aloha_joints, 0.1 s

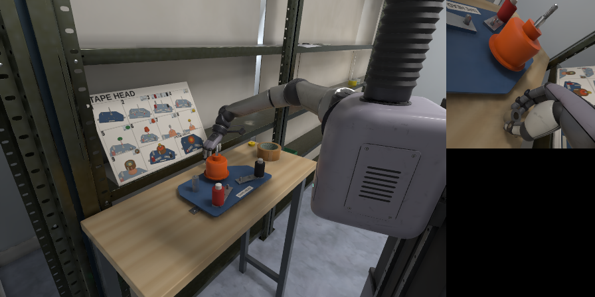R joints 95 65 56 66 -34 -61 -93, 496 -352 919, 0 0 -100, 33 94 0, 18, tips 13 20 105, 20 51 105, 5 51 106, -8 34 56. Torso joints 844. Base. Camera 148 439 1370, 33 -85 -41, -93 -37 2
[1.661, 1.137, 0.984, 1.151, -0.593, -1.057, -1.628, 0.22, 0.013, 0.020, 0.105, 0.020, 0.051, 0.105, 0.005, 0.051, 0.106, -0.008, 0.034, 0.056, 0.844, 0.000, 0.000, 0.000]

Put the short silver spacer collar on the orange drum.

[1.660, 1.137, 0.984, 1.150, -0.592, -1.058, -1.629, 0.01, 0.014, 0.032, 0.103, 0.019, 0.044, 0.104, 0.005, 0.049, 0.105, -0.008, 0.034, 0.054, 0.844, 0.000, 0.000, 0.000]
